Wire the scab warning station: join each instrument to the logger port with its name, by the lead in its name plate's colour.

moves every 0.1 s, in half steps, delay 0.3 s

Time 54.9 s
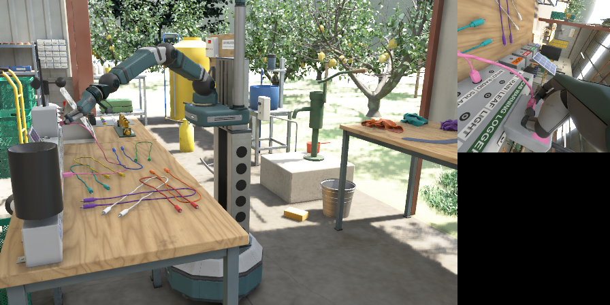C515 R358567592419551471534499406006t521531607i518559608m506545563e430511708

hold
hold
hold
hold
hold
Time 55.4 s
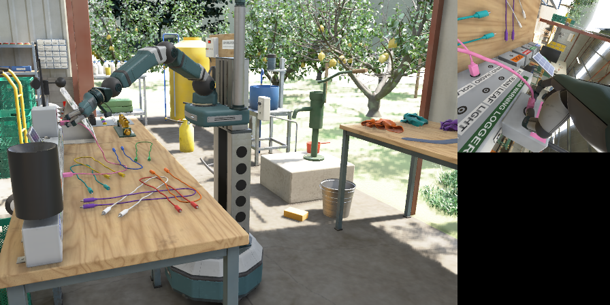C515 R358566592416543468536500407006t519532607i525559609m506545563e430510708

hold
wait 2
Rt503513492i496486491
R502500501
R504498505
R510498507
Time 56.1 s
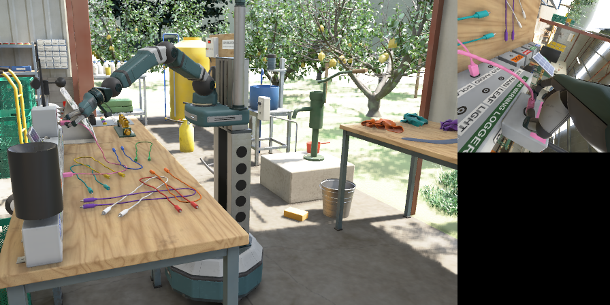C515 R358566592416543468536500407006t518532607i525559609m506545563e430510708

R513500506
R509500504
R503500502500500500500
hold
hold
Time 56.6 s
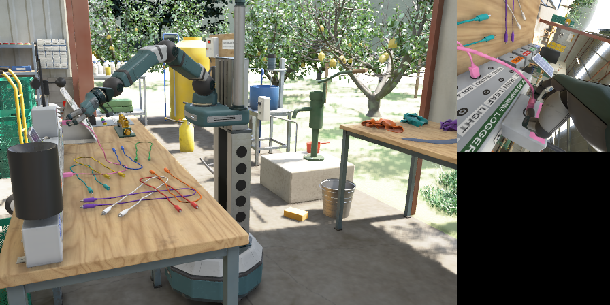C515 R360566593416543467537500407006t519532607i523559609m506545563e431508709

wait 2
R498500499499502494500t503513493
R497500498500504488500
R497500498501506484500
R497500498500506486500
R495500497
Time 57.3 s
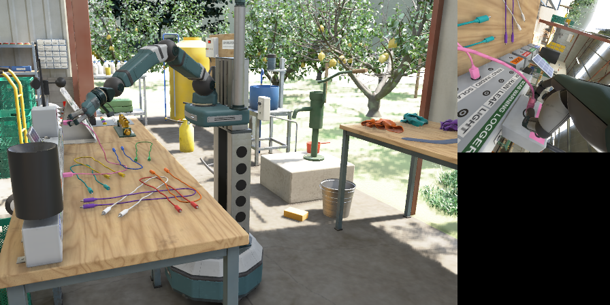C515 R360566593417544467536499407006t519532607i523559609m506545563e431508709

R493500496499502497500
R492502497
R492500497
R494498498
R496500499499500502500
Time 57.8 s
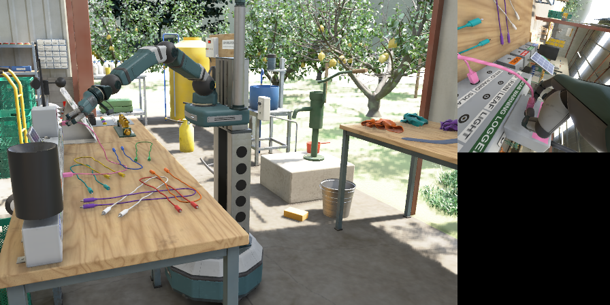C515 R359567592420552470532496406006t520532607i523559609m506545563e430510708

R496500499498498506500
R496500499497496512500
R496500499495496516500
R497500501492496516500
R497500501495498511500
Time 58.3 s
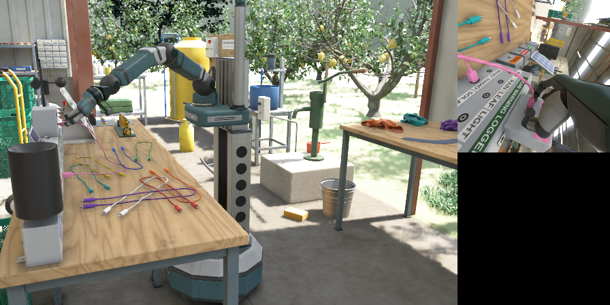C515 R358567592419550470533496406006t520532607i523559609m506545563e430511708

hold
hold
hold
hold
Rt503521488i501479485
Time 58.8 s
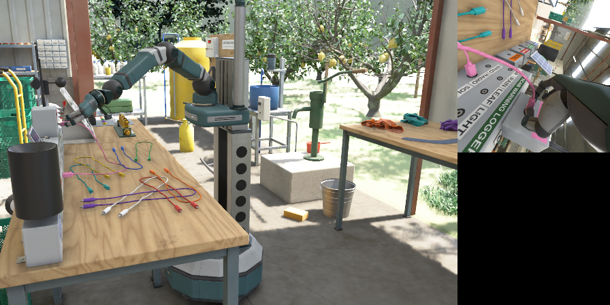C515 R358567592415541466536496407006t521532607i523559609m506545563e430510708

Rt504530480i503473477
Rt504530479
Rt502531477
Ri507473478
hold
hold
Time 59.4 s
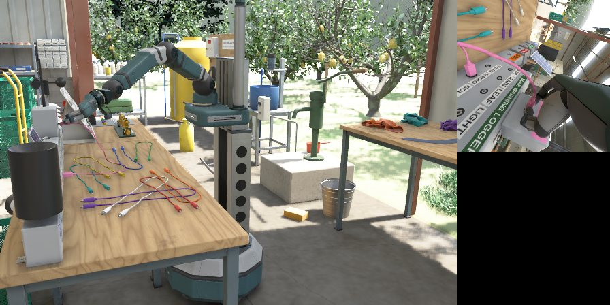C515 R358567592415541466536496407006t523532607i518559608m506545563e430510708

R496498499513498502500
R494496498525494502500
R491496499522496503500
R491498499
R490500501
R488502500
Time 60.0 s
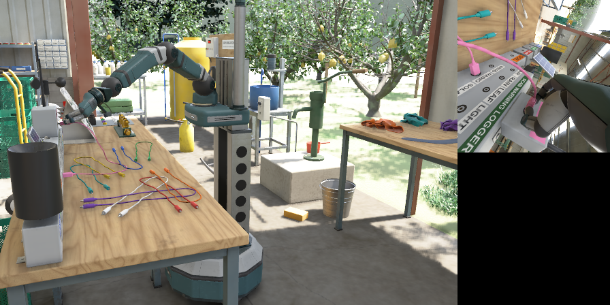C515 R358566592416543468537504407005t523532607i518560608m506545563e430510708

Rt500530478i508472477
hold
hold
hold
hold
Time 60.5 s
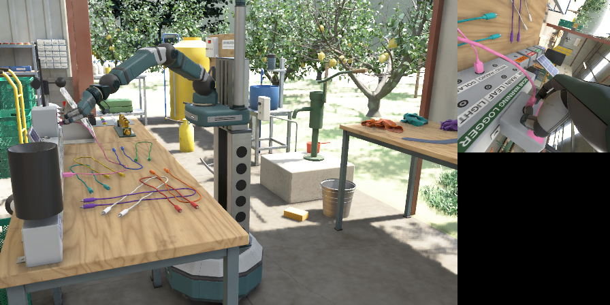C515 R357566592416544469538509408005t524533607i518560608m506545563e430512707

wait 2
R491502499514498500500t499530478
R493500500524494499500i507471476
hold
R490502501504500501500
R490504501504500501500
